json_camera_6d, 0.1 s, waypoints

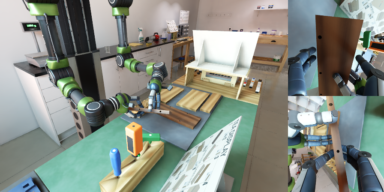R -14 64 745, 72 28 63, -21 96 -19, 8, tips 0 -9 144, 12 15 146, -12 16 146. L 45 66 738, -11 98 -14, -29 -17 -94, 102, tips 0 60 146, 12 -58 147, -12 -59 147. Base. Camera 534, -1 -89 -46
{"right": {"position": [-0.014, 0.064, 0.745], "rotation": [0.659, -0.003, -0.752, -0.213, 0.959, -0.190], "gripper": 0.008, "thumb": [0.000, -0.009, 0.144], "index": [0.012, 0.015, 0.146], "middle": [-0.012, 0.016, 0.146]}, "left": {"position": [0.045, 0.066, 0.738], "rotation": [0.951, 0.064, -0.303, -0.289, -0.170, -0.942], "gripper": 0.102, "thumb": [0.000, 0.060, 0.146], "index": [0.012, -0.058, 0.147], "middle": [-0.012, -0.059, 0.147]}, "base": [0.000, 0.000, 0.000]}

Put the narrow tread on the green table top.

{"right": {"position": [-0.014, 0.065, 0.745], "rotation": [0.660, -0.007, -0.751, -0.211, 0.958, -0.194], "gripper": 0.000, "thumb": [0.000, 0.023, 0.123], "index": [0.012, -0.021, 0.123], "middle": [-0.012, -0.019, 0.126]}, "left": {"position": [0.046, 0.066, 0.738], "rotation": [0.950, 0.072, -0.303, -0.287, -0.175, -0.942], "gripper": 0.065, "thumb": [0.000, 0.034, 0.145], "index": [0.012, -0.038, 0.147], "middle": [-0.012, -0.039, 0.147]}, "base": [0.000, 0.000, 0.000]}
